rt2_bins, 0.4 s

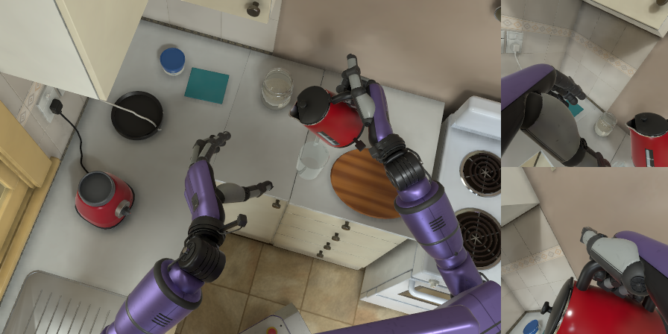R 793 -496 348, 77 48 -41, 61 -76 24, 0, tips 94 175 136, 38 84 131, 9 85 120, -21 84 111, -51 85 120. L 702 -169 386, 19 -83 -53, -98 -21 -1, 154, tips 26 8 218, 37 -171 219, 7 -173 219, -22 -174 213, -48 -170 185. Camera 277 131 1820, 27 -20 -94, -49 -87 5

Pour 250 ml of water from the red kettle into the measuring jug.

0 102 91 83 109 133 162 255 128 128 128 128 127 127 128 127 127 128 128 127 128 128 128 125 90 68 134 130 118 23 128 127 128 128 129 128 128 130 128 128 129 128 128 128 128
